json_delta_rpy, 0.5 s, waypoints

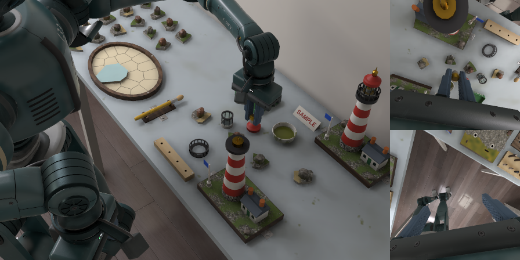R 347 -332 1176, 0 0 -100, 0 -100 0, 110. L 498 211 998, 0 0 -100, -87 49 0, 15. Base. Camera 583 -626 1850, -18 66 -73, 97 26 -1

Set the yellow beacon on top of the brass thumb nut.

{"left": {"position": {"x": -14.2, "y": -92.0, "z": 70.4}, "rotation": {"roll": 0.4, "pitch": 0.1, "yaw": -0.1}, "grip": 0.08}, "base": {"forward": -0.1, "left": -0.2, "turn_left": 0.0}}
